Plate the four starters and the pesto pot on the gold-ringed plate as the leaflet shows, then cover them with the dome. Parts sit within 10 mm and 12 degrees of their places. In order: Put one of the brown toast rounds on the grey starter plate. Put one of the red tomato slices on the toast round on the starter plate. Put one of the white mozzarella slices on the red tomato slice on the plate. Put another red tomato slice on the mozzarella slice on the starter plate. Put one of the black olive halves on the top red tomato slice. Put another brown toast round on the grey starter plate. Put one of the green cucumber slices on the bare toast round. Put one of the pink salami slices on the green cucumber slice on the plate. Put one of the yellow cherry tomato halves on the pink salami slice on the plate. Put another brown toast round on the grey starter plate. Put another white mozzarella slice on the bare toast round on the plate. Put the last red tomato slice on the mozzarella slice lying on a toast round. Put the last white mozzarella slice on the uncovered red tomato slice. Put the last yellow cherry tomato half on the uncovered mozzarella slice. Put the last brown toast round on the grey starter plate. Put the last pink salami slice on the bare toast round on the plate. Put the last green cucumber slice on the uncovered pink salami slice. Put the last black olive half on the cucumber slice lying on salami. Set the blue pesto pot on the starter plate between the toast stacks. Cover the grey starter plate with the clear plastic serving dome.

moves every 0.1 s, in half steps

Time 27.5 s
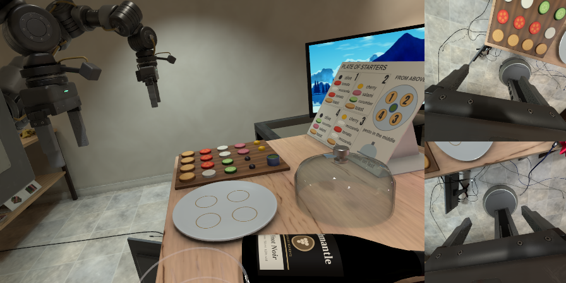C517 R428534367500600500512500401110e446450308 L446532481500600500512500401110e385450490

hold
R500494500 L500494500
R500482500e500482500 L500482500e500482500
R500466500e500464500 L500464500e500464500
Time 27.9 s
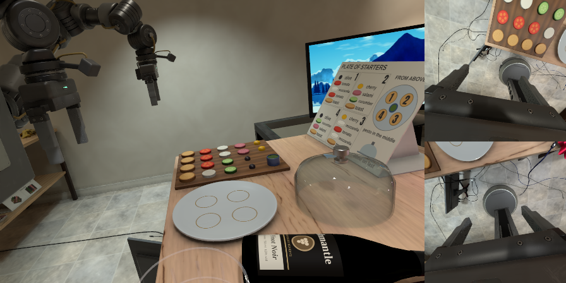C517 R428531367500600500512500401110e446449308 L446529481500600500512500401110e385449490

R498452499e500454500 L498452499e500454500
R498444499e497450497 L498444499e497450497
R501448498e497452497 L500448500e499452497
R501454498e498456499 L500454500e500456500
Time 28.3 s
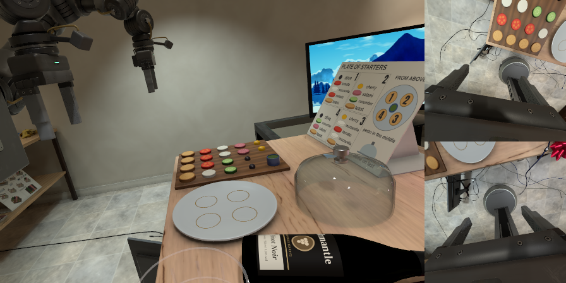C517 R428522367500600500512500401110e446439307 L446519481500600500512500401110e384439490

R500460500e502458501 L501460498e502458501
R500466500e503462503 L500466500e501460503
R500478500e505472504 L500478500e502470505
hold
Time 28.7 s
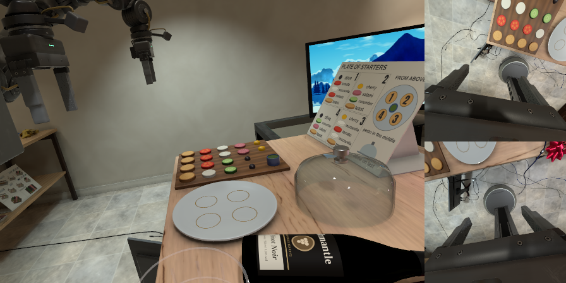C517 R428515367500600500512500401110e446431308 L446512481500600500512500401110e385431490

hold
hold
hold
hold
B501500500
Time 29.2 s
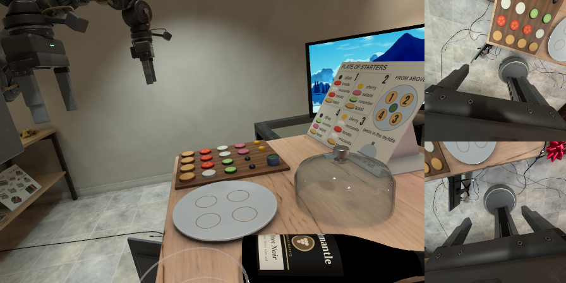C517 R428515367500600500512500401110e446431308 L446513481500600500512500401110e385431490

B509500497
B524500492
B539500486
B548499483
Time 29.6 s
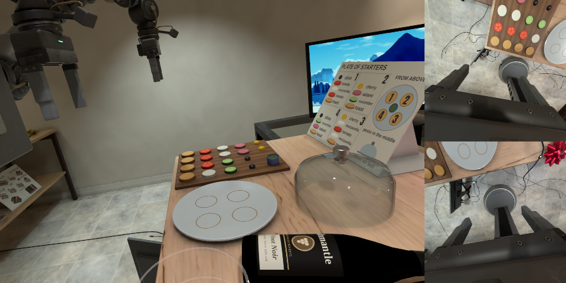C517 R436514366501600500510500400110e455431307 L456512480501600500510500400110e397431491

B549499482
B545499484
B533500489
B518500495
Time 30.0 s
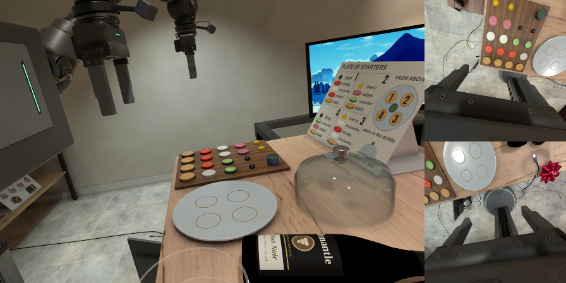C517 R459515364499600500505500400110e471431304 L485513476499600500505500400110e422431490

hold
hold
hold
hold
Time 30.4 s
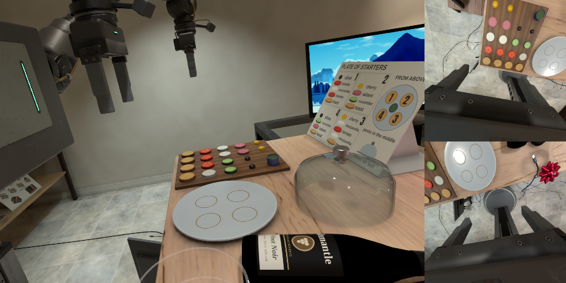C517 R457515364500600500505500400110e472431304 L483512477500600500505500400110e424431490

hold
hold
hold
hold
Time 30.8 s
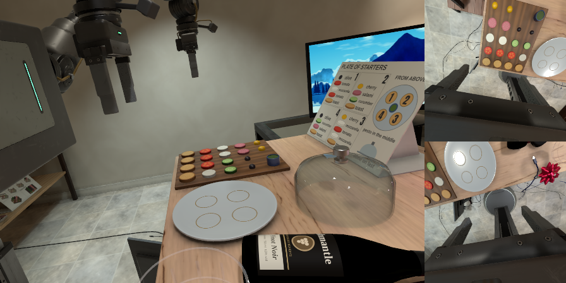C517 R459515364500600500505500400110e472431304 L485513476500600500505500400110e424431490

hold
hold
hold
L499500502
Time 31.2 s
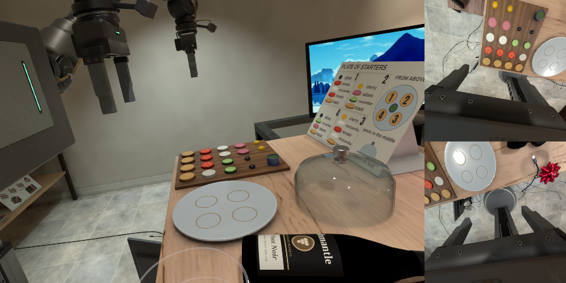C517 R458515364500600500505500400110e472431304 L485512476500600500505500400110e424431490

L493498506500498500500
L489498513499496497500
L487498519499496497500
L483498524499494497500e472502513
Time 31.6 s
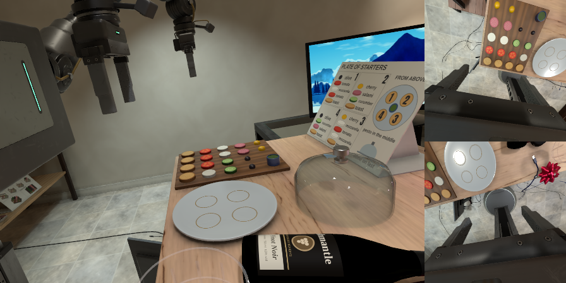C517 R458515364500600500505500400110e472431304 L483512479501600499507499400110e421432492

L477498528497492497500e465502515
L474500531497490497500e459506519
L468502535495490496500e455512524
L463506536495490496500e450516526
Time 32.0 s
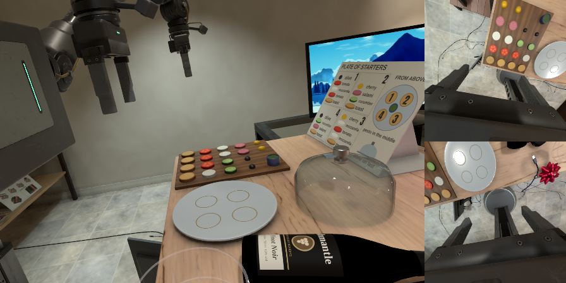C517 R458515364500600500505500400110e472431304 L478512485504600497513497401110e413433496

L461510537493490495500e445522529
L460516534493490495500e445528529
L457522531491488495500e441534532
L456528526489490496500e441540532
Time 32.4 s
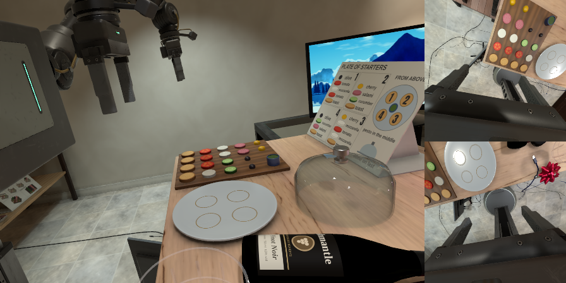C517 R458515364500600500505500400110e472431304 L469516492508599492520490403110e401439502

L457534518487492495500e443548532
L462540511485492494500e448556532
L465546502482494496500e452562533
L471552492482498496500
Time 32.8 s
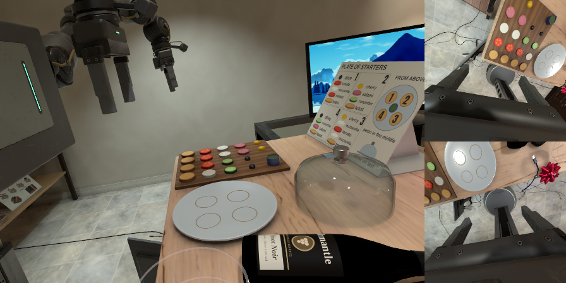C517 R458515364500600500505500400110e472431304 L461524495513597481525479405110e390450509

L477556481482500496500
L483558470482504496500e478578526
L492558459480508497500e488582526
L500556447480512497500e504584523
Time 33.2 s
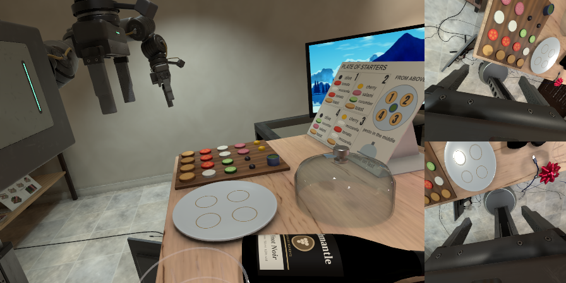C517 R458515364500600500505500400110e472431304 L457536489515594468521465409110e385466515

L506552436481514495500e512584519
L514548428483518494500e522580516
L518542421483522494500e536576511
L520536416485526494500e550570508
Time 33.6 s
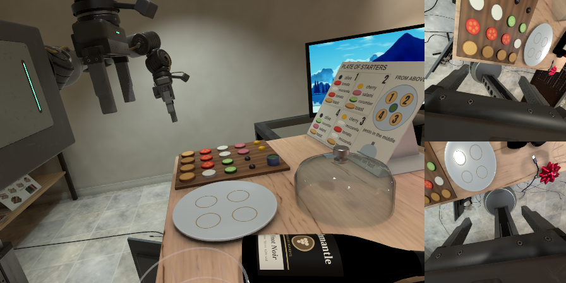C517 R458515364500600500505500400110e472431304 L459545477514589456511454412110e389483518

L522528412489528494500
L522520410492530493500
L522514412494532493500e572542497
L520508416498532493500e576524492
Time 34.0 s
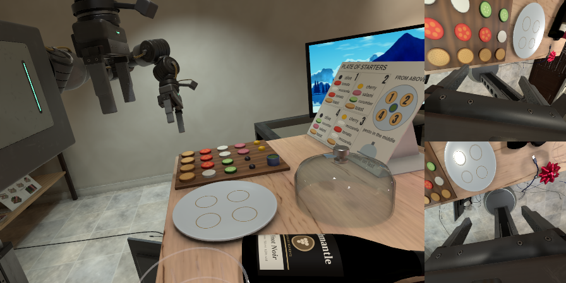C517 R458515364500600500505500400110e472431304 L464550459508585447491448415110e403494518

L518502421501534492500e581508489
L514500428505534493500e582498485
L511496436507534492500e579486482
L507492445512534492500e578474480
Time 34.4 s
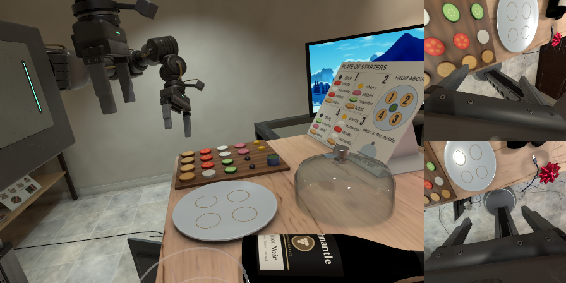C517 R458515364500600500505500400110e472431304 L468551442499586449465451420110e420494515

L506490455514532492500e573468476
L504490465516532491500e568460472
L503490474518528492500e561454473
L504490484520526492500e553442473
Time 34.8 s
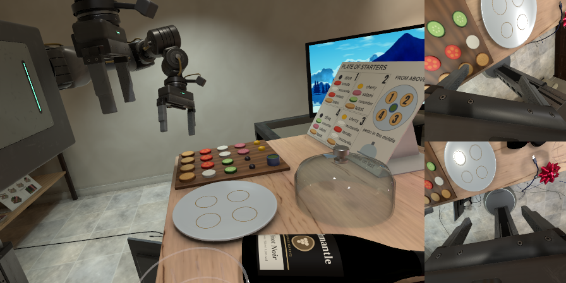C517 R458515364500600500505500400110e472431304 L469549435494591459445463425110e433486510

L503488491521524491500e545440470
L503486499521522491500e537440469
L500486504522520493500e531440473
L503486510522516493500e527444472
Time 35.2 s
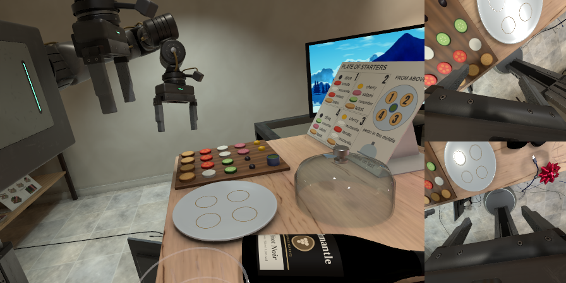C517 R458515364500600500505500400110e472431304 L469547434494596474432477431110e442474504

L503486514522514493500e521444472
L503484516519512494500e514446473
L503484516517510494500e509448476
L503486516517508495500e507456481
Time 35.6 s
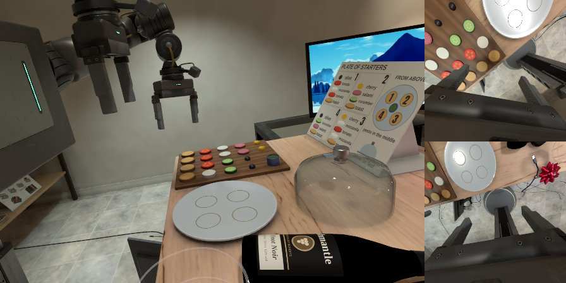C517 R458515364500600500505500400110e472431304 L470544437497599488425490435110e445463499

L502488518515508495500e503460480
L501488515512506496500e500464483
L501488513510504497500
L501492509507502498500
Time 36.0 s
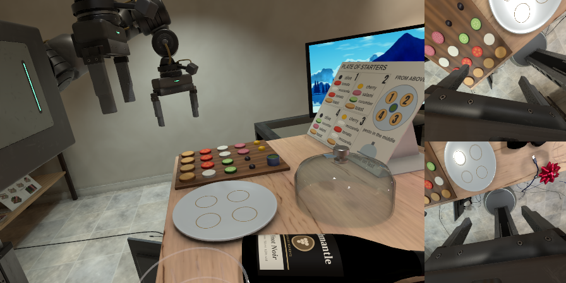C517 R458515364500600500505500400110e472431304 L470541440500600497422498438110e445456495

L500496506504502500500
L501498503
L502498501502500501500
hold
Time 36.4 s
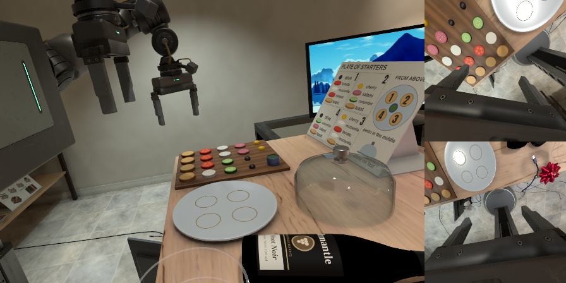C517 R458515364500600500505500400110e472431304 L471540441500600500421500438110e445455494

hold
R510500491500504500500 L497508497500500500460
R522500480500510500500 L498518495500500500460e508502496
R536500466500516500500 L498528493500500500460
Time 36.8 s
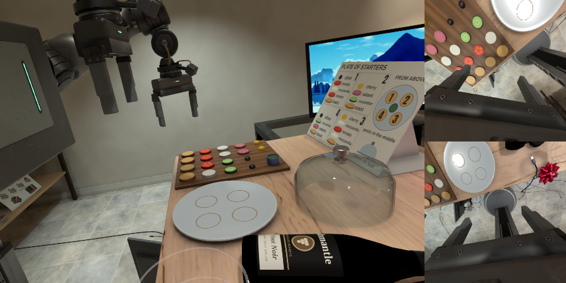C517 R460515363500600500503500400110e473431301 L470541441500600500422500438104e446455494

R544500455500520500500e500496449 L497534490501500498469
R551500442500522500500e491488439 L496540488
R553500436500526500500e493492433 L494544487
R553500432500528500500 L494546487
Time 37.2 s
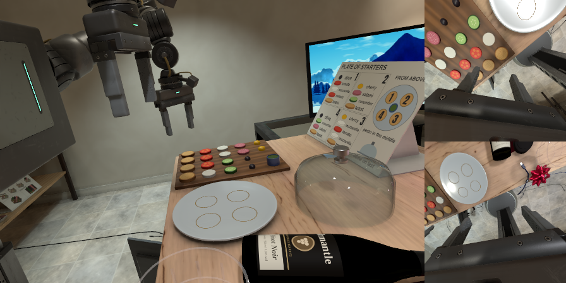C517 R470515351500600500486500401110e472431289 L470550439500600500421500438066e451459492

R551500431500528500500 L496546488
R548500428500526500500e493504433 L496546488
R545500425498526499500e479492437 L496546488
R539498423498528499500e476492438 L494546487
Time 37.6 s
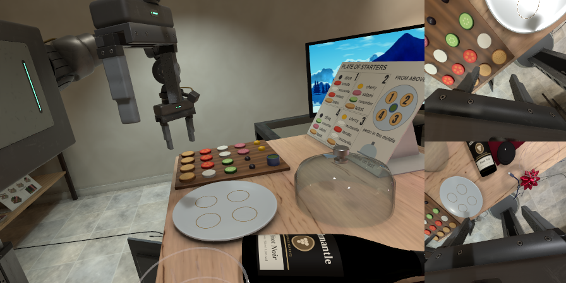C517 R481515336500600500467500406110e471431275 L469560436500600500421500438066e457466490

R533498423498528499500e481502436 L493546489
R529500421500526500500e484508434 L493546489
R528502419500526500500e476502438 L496548488
R523502427498524499500e471494451 L498540489
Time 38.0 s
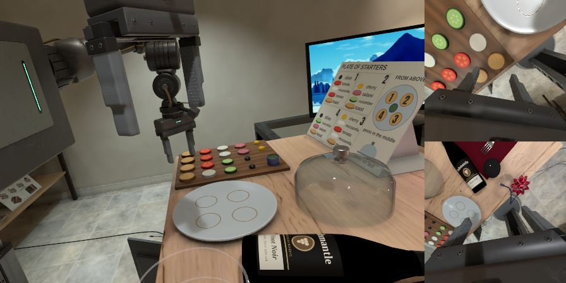C517 R487515320499600500449500414110e466432262 L468570434500600500422500438066e462473487

R517500438498520499500e473496458 L495534490
R507498458498514499500e483500470 L496524494
R503498474501510498500e491502479 L497516497
R502500488
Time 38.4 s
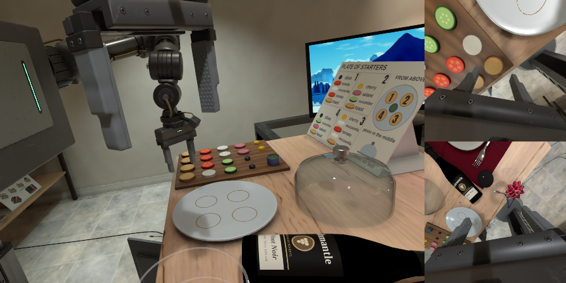C517 R489515310500600500440500420110e462432255 L467575432500600500422500438066e465477485

hold
R500500500
hold
hold
L500502500
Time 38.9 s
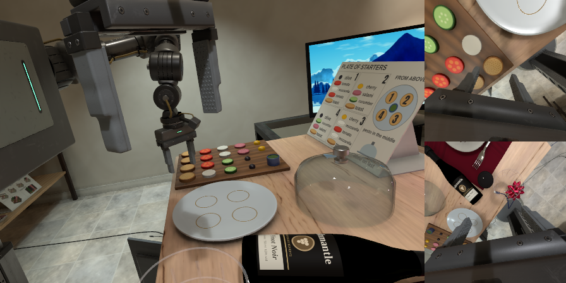C517 R490515310500600500439500420110e462432254 L467576432500600500421500438066e465478485

L502506501
L504510501
L505512504
L503512503
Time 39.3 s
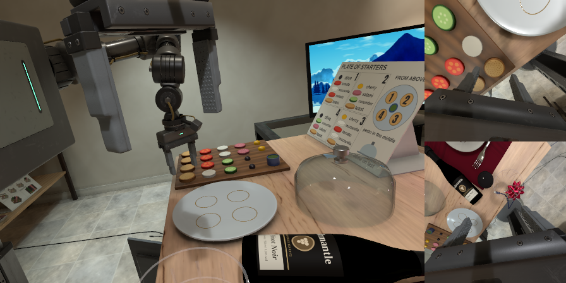C517 R490515310500600500439500420110e462432254 L468577433500600500421500438066e465479485

L503510503
L504510501
L502510501500502500500
L500512500
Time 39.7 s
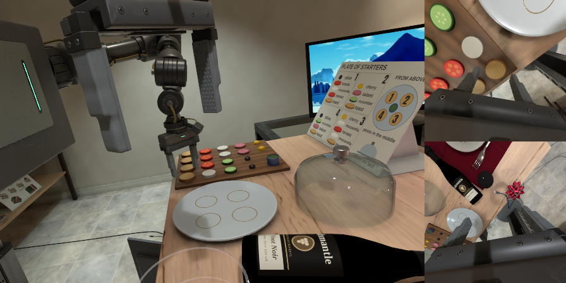C517 R490515310500600500439500420110e462432254 L468580433500600500421500439066e465481486

L500512500
L500510500
L500508500
L500508500
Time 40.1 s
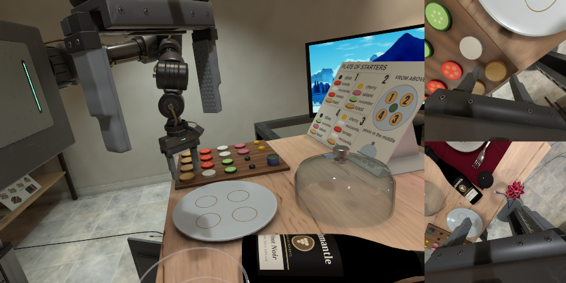C517 R490515310500600500439500420110e462432254 L468582433500600500421500439066e465483486

L500508500
L500506500
L500506500
L500506500
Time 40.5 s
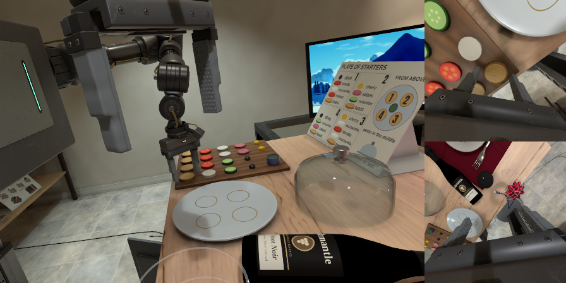C517 R490515310500600500439500420110e462432254 L468583433500600500421500439066e465484486

L498508499
L500506500
L500506500
L500506500
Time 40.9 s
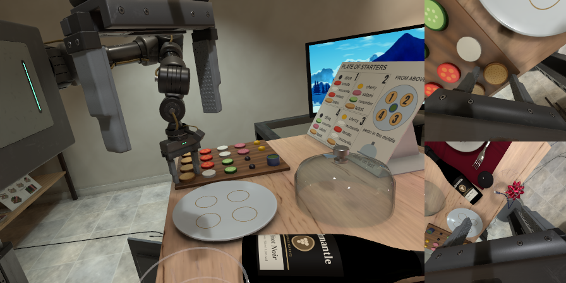C517 R490515310500600500439500420110e462432254 L468585433500600500421500439066e466485485

hold
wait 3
L500502500
L500504500
L500506500
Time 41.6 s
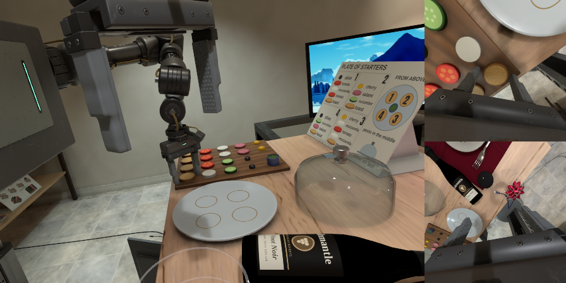C517 R490515310500600500439500420110e462432254 L468585433500600500421500439066e466486485

L500500500
hold
hold
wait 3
L501498496499498502497
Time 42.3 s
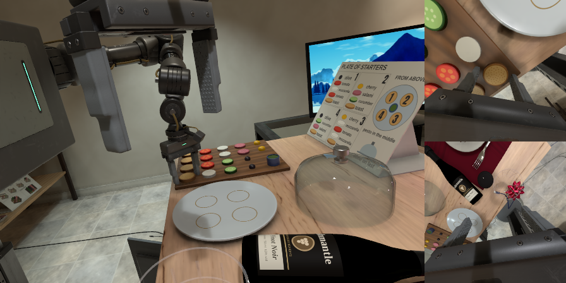C517 R490515310500600500439500420110e462432254 L468585433500600500421500439066e466486485

L503496492
L502496494500498500497
hold
L500500500500500500497
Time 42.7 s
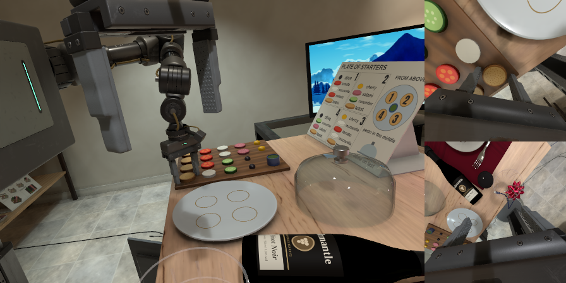C517 R490515310500600500439500420110e462432254 L469585432500600500422500438058e466486485

hold
L500500500500500500497
hold
L500500500500500500497
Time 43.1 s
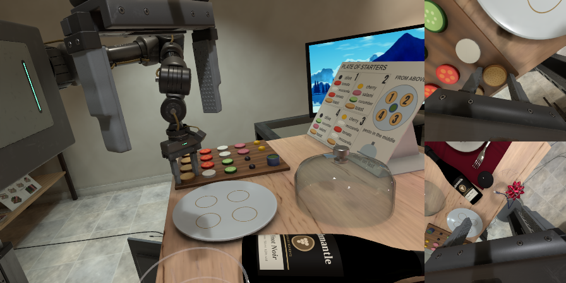C517 R490515310500600500439500420110e462432254 L469585432500600500422500438052e466486485

hold
L500500500500500500497
hold
L500500500500500500497
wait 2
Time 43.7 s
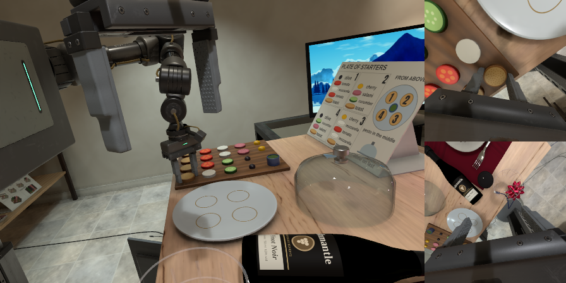C517 R490515310500600500439500420110e462432254 L469585432500600500422500438049e466486485

L501498498500500500497
L504486495
L512472490
L529464474
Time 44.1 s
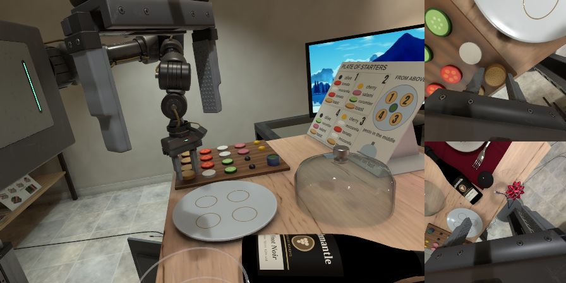C517 R490515310500600500439500420110e462432254 L471581431500600500422500438046e467483484

L545464459500500500497
L559470445
L568476438
L572486433
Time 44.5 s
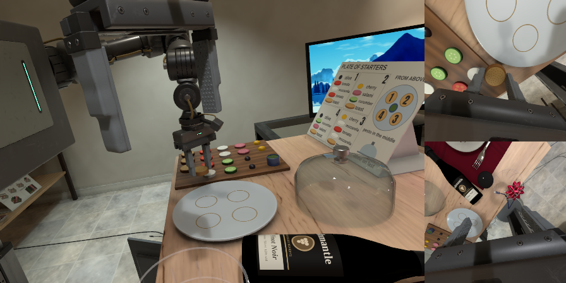C517 R490515310500600500439500420110e462432254 L481576421499600500422499438045e473478474

L572492433e538492431
L572502433498500499497e537496424
L571508435e533504429
L564516443
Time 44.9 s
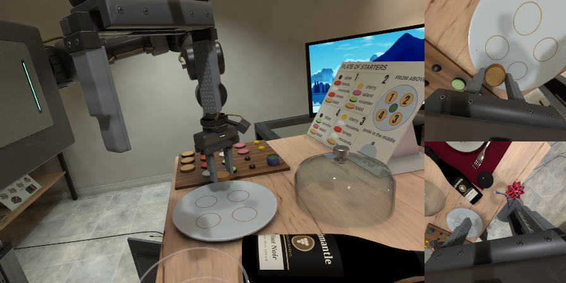C517 R490515310500600500439500420110e462432254 L498576405499600499422499438044e481478459

L551522453501500498500
L533522468
L520518482
hold
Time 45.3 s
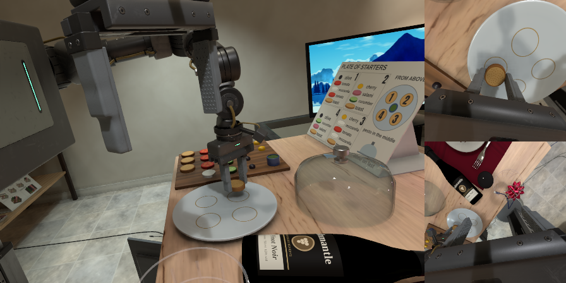C517 R490515310500600500439500420110e462432254 L505580399499600500422499438043e485482449

L503502499
hold
hold
L496516500
L493528502
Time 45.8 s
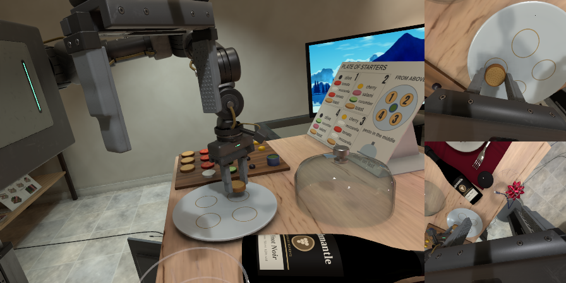C517 R490515310500600500439500420110e462432254 L504581399500600500422500438043e485483449

L495528502
L499518502
L500510500
L498506499500500500518
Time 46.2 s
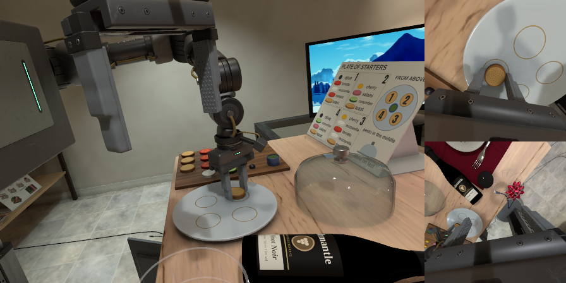C517 R490515310500600500439500420110e462432254 L504586399500600500422500438043e485486449

hold
hold
hold
hold
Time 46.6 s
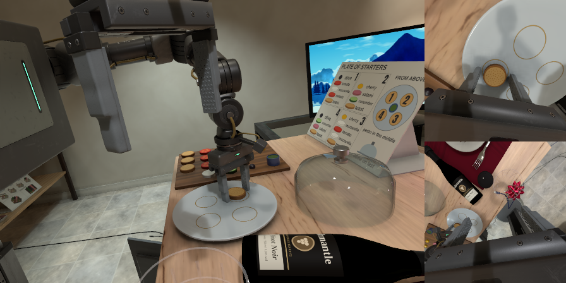C517 R490515310500600500439500420110e462432254 L504586399500600500422500438061e485486449

hold
L500498500
hold
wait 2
L498484506
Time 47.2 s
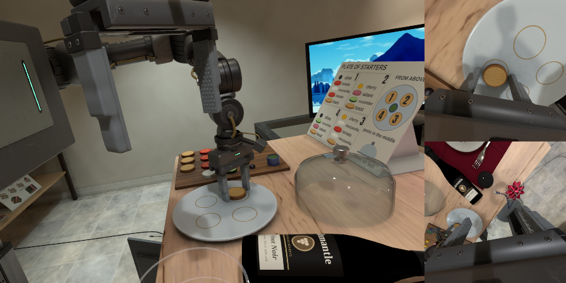C517 R490515310500600500439500420110e462432254 L504586399500600500422500438061e485486449

L494466515500500500495
L486454538
L475454561e474458559
L466462586
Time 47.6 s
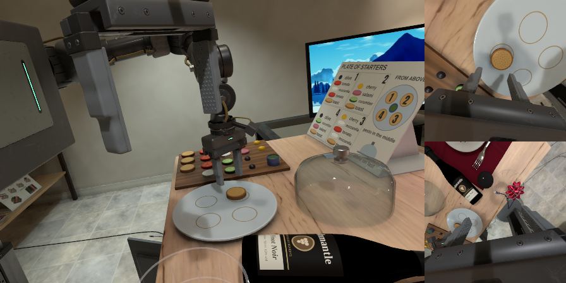C517 R490515310500600500439500420110e462432254 L500577408500600500422500438056e482480457

L463472599
L461484607
L460494609502500501500
L460502609e438500586
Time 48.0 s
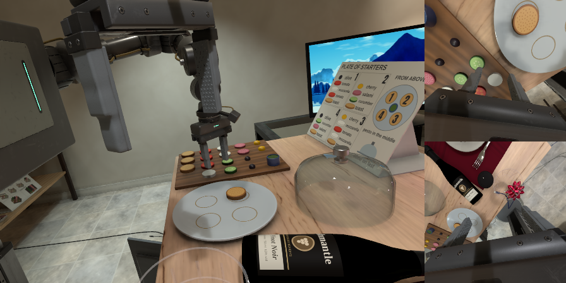C517 R490515310500600500439500420110e462432254 L492574430500600500422500438056e471477477

L461508605e433500584
L464514591
L469518578
L480516554
